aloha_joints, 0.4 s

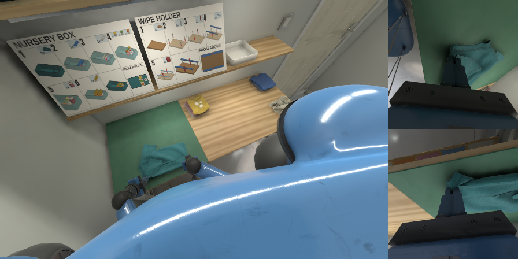R joints -41 -25 117 -15 -75 43, 316 -87 34, 39 -1 -92, 0 100 0, 4. L joints 14 -32 118 23 -66 -112, 321 191 32, 42 -27 -86, 90 2 44, 3. Torso joints 767. Base. Camera 90 -27 856, 45 -20 -87, -41 -91 0
[0.241, -0.565, 2.065, 0.409, -1.151, -1.960, 0.04, -0.712, -0.439, 2.042, -0.269, -1.308, 0.744, 0.04, 0.767, 0.000, 0.000, 0.000]

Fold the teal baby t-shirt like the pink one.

[0.207, -0.557, 2.109, 0.345, -1.259, -1.882, 0.00, -0.693, -0.437, 2.087, -0.209, -1.396, 0.700, 0.05, 0.767, 0.000, 0.000, 0.000]
